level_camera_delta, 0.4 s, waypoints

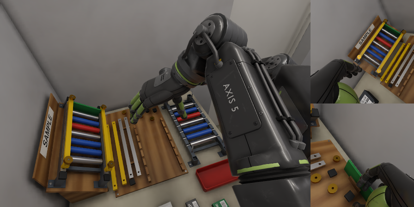R -84 685 729, -11 98 -15, -72 3 70, 29, tips 15 24 124, 24 69 125, 6 69 126, -10 40 66, -22 39 59. L -9 322 293, 0 100 0, 99 0 -13, 96, tips 15 12 123, 21 -106 124, 4 -106 125, -13 -107 122, -28 -104 102. Base. Camera 782, -5 70 72, 100 6 0

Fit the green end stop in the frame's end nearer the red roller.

R449514541501558505500t500500500m500500500r500501500l500500500 L500500499500500500500 B500500500
